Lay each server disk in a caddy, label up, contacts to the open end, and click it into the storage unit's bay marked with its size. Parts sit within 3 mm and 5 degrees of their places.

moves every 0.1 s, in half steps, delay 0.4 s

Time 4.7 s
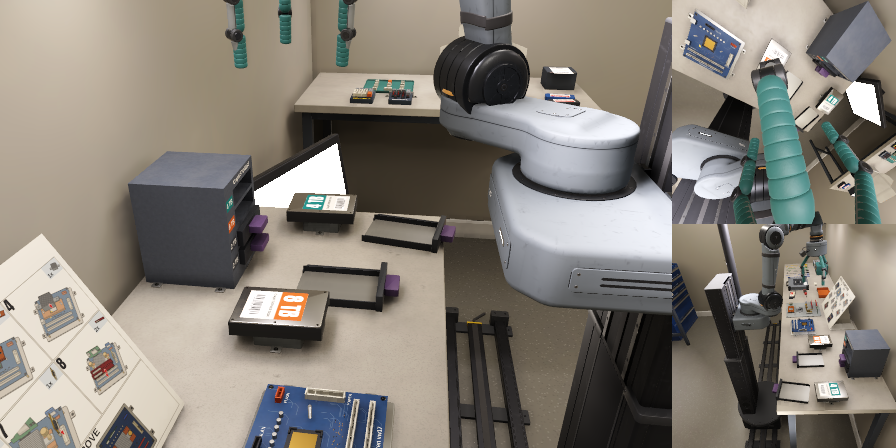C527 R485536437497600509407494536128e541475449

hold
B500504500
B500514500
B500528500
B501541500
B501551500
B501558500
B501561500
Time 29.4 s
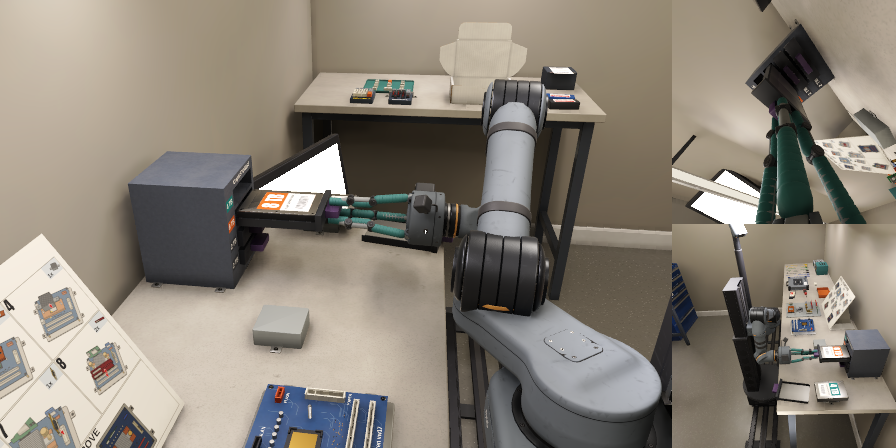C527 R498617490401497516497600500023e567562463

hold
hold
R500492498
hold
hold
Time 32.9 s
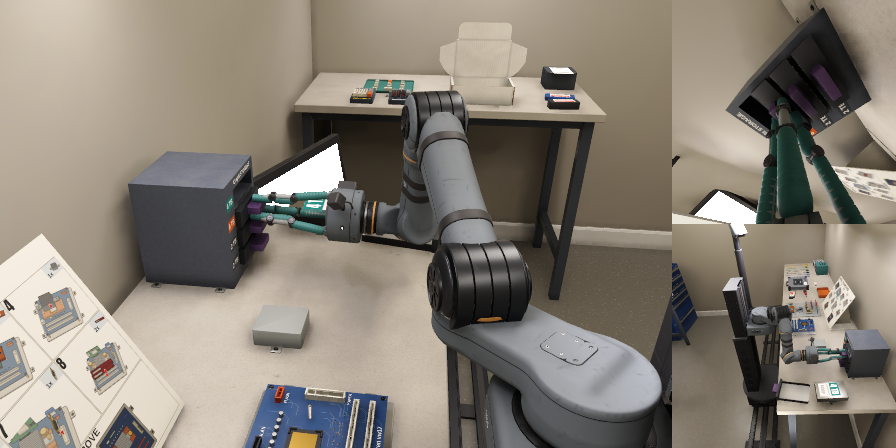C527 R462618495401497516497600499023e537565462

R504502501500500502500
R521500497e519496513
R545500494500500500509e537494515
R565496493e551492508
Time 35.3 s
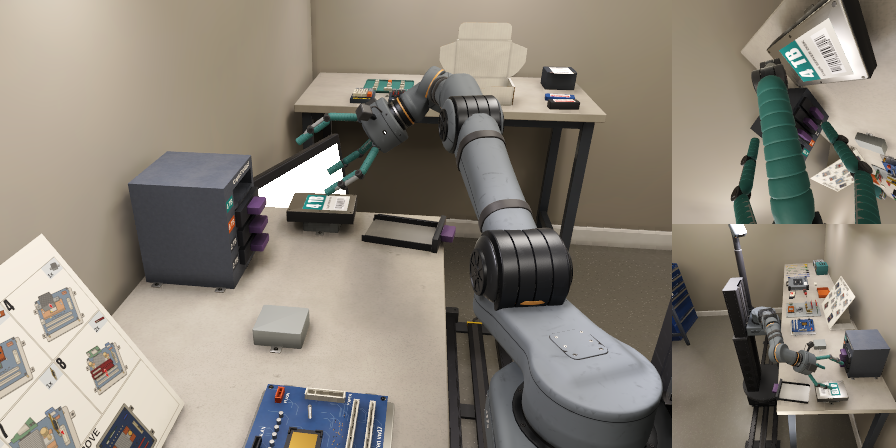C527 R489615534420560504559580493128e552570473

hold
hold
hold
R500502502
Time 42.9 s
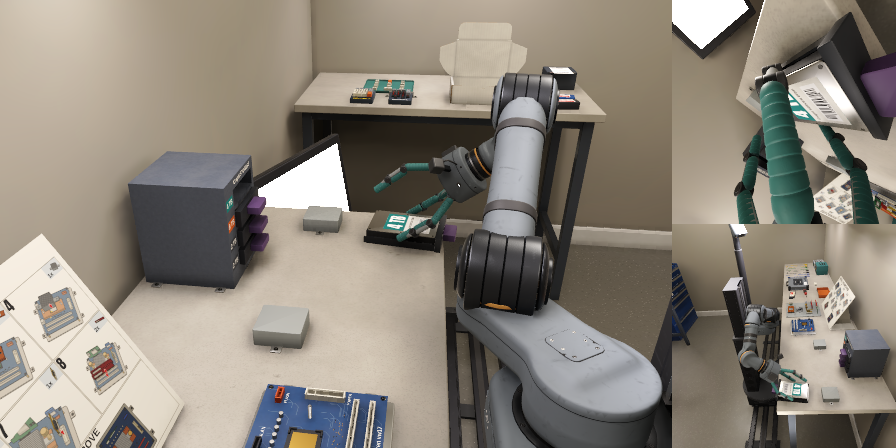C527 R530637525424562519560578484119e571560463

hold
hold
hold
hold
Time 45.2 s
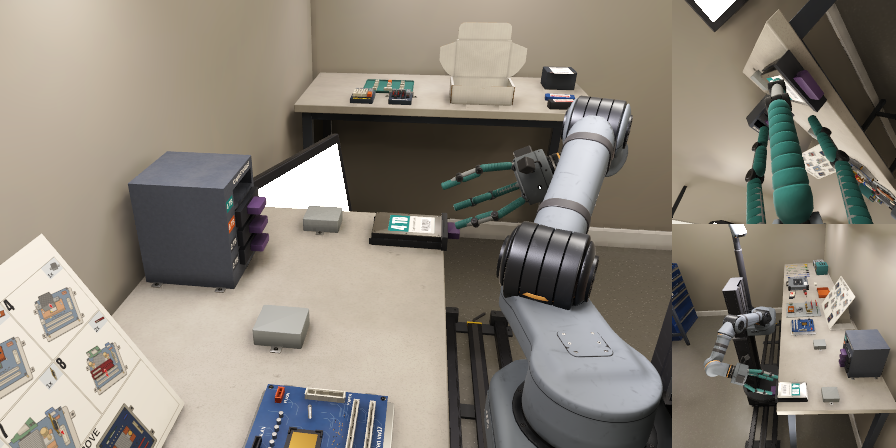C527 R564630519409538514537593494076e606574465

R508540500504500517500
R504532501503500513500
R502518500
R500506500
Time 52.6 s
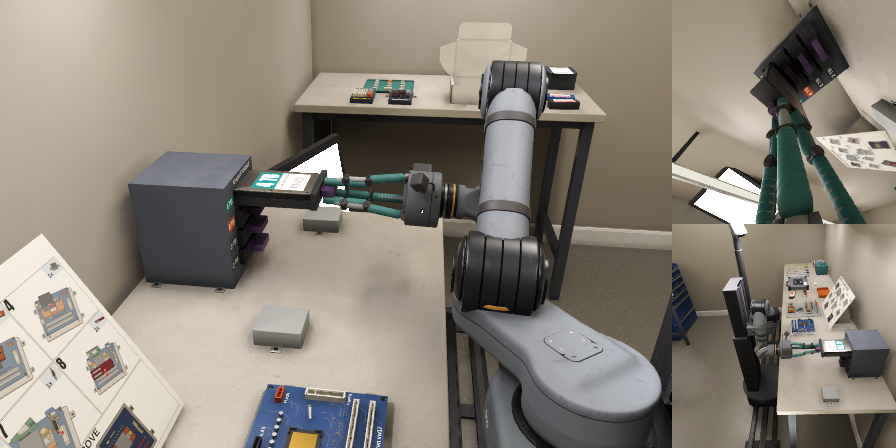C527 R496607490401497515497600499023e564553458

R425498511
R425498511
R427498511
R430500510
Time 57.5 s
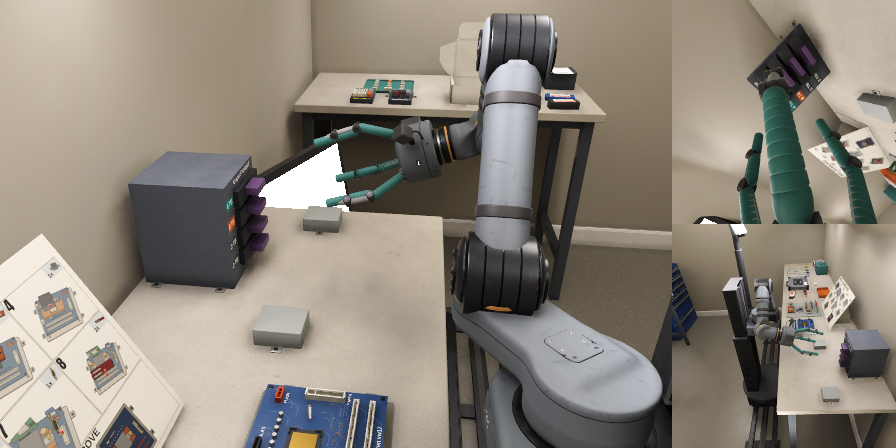C527 R495599490406530515530595496110e557535437

hold
hold
hold
hold
hold
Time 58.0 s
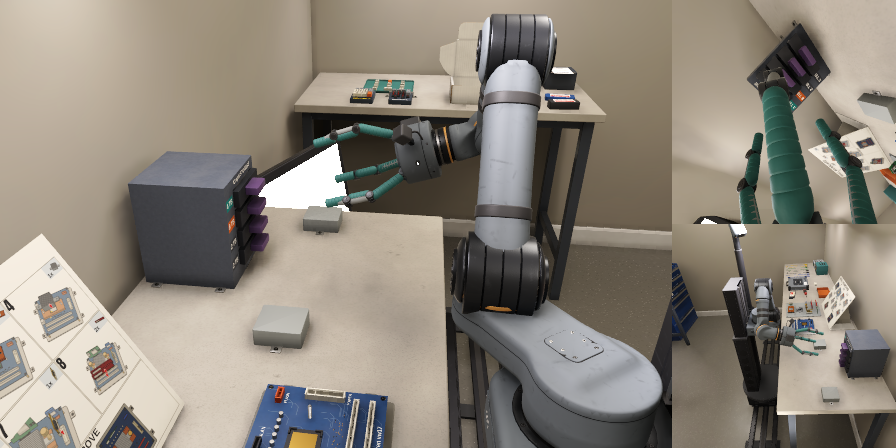C527 R495599490406530514530595496110e557535438

hold
hold
hold
hold
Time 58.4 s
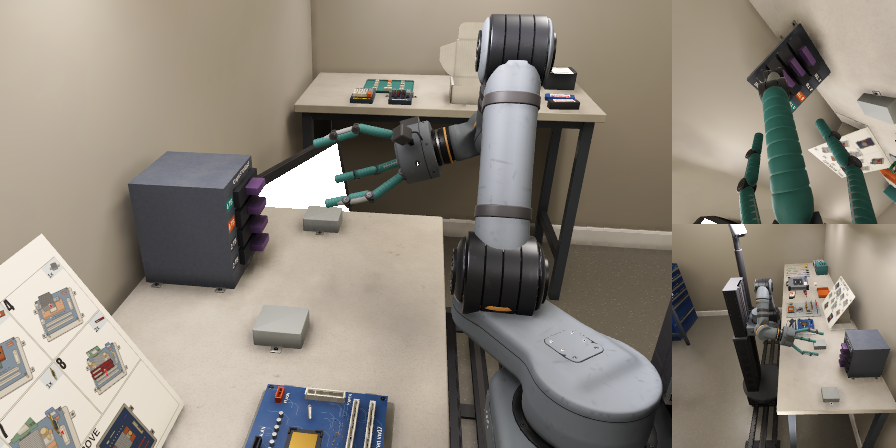C527 R495599490406530514530595496110e557535438

hold
hold
hold
hold
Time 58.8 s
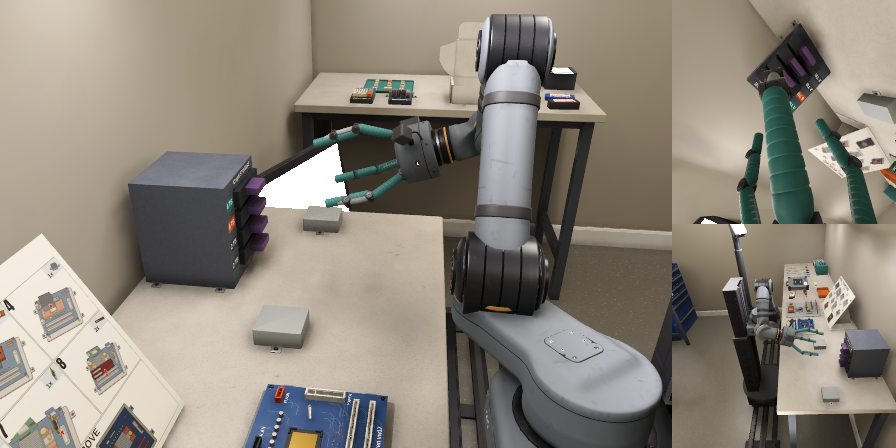C527 R495599490406530514530595496110e557535438

done
